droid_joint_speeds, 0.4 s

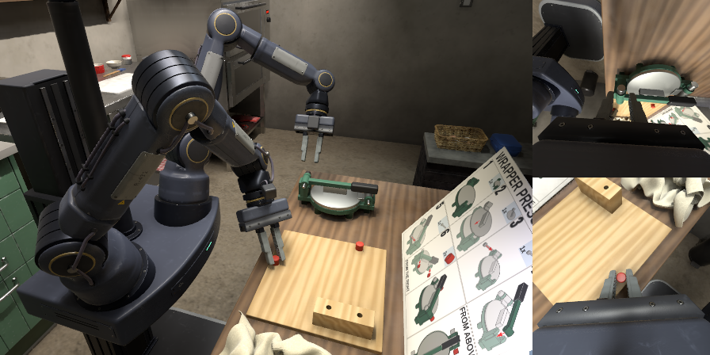R joints -36 49 20 110 -66 73 144, 378 2 28, 41 -41 -82, -71 -71 0, 17. L joints 60 16 33 97 5 75 63, 380 341 112, 3 -57 -82, 100 5 0, 27. Torso joints 454. Base. Camera 544 -548 562, -28 82 -50, 95 31 -1

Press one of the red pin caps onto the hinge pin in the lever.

[0.02, -0.07, 0.03, -0.03, 0.07, 0.02, -0.05, 1.00, 0.00, 0.05, -0.02, 0.02, -0.02, -0.06, -0.02, 1.00, 0.000, 0.000, 0.000, 0.000]
